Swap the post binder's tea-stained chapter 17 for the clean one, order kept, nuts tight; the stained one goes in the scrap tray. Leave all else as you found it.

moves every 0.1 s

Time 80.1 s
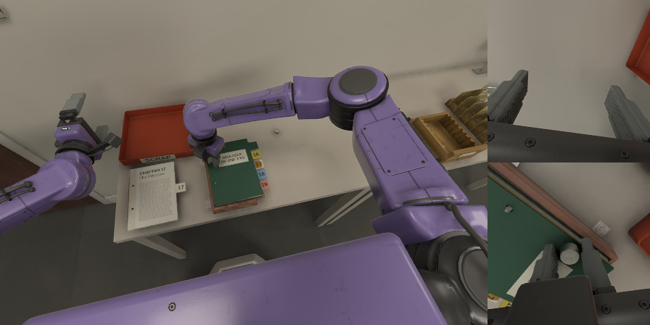C560 R473654338500600500416500554032e551569324 L400605348479515597503599486094e367572229 E488560

R500500500500579500500
R500500500500580500500e492481497
R500500500500580500500
R500500500499580500500e489481496
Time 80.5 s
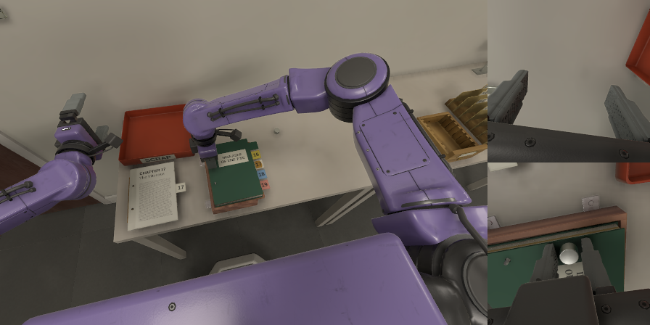C560 R473654338500600500488500599032e547563323 L400605348479515597503599485094e367572229 E488560

R500499500499580500500
R500499500499580500500e488481495
R500500500500580500500
R500500500500579500500e485479492
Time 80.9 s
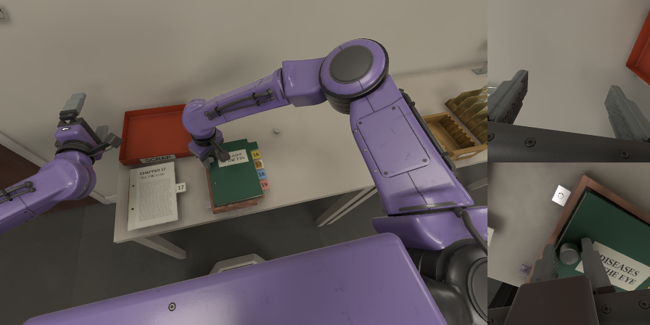C560 R473654338500600500561500579032e543556321 L400605348479515597503599486094e367572229 E488560

R500500500500579500500e484479491
R500499500500580500500
R500499500500580500500e482479488
R500499500500580500500
